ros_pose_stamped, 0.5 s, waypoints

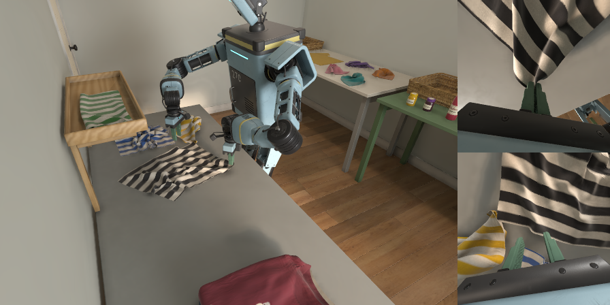R 422 -69 894, 0 1 -100, 69 72 0, 39. L 244 207 851, 0 -1 -100, -70 -71 1, 2. Base. Camera 715 1145 1611, -36 -75 -56, -90 44 0
right_pose: {position: {x: 0.4216, y: -0.0685, z: 0.8936}, orientation: {x: -0.375, y: -0.927, z: -0.002, w: 0.003}}
right_gripper: {position: 0.0386}
left_pose: {position: {x: 0.2435, y: 0.2072, z: 0.8515}, orientation: {x: 0.925, y: -0.379, z: 0.000, w: 0.006}}
left_gripper: {position: 0.0024}
base: {forward: 0.0000, left: 0.0000, turn_left: 0.000}

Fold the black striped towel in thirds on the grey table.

right_pose: {position: {x: 0.3807, y: -0.0476, z: 0.8864}, orientation: {x: -0.471, y: -0.882, z: -0.003, w: 0.003}}
left_pose: {position: {x: 0.2478, y: 0.2421, z: 0.8515}, orientation: {x: 0.887, y: -0.463, z: 0.000, w: 0.006}}
left_gripper: {position: 0.0000}
base: {forward: 0.0001, left: 0.0000, turn_left: 0.000}
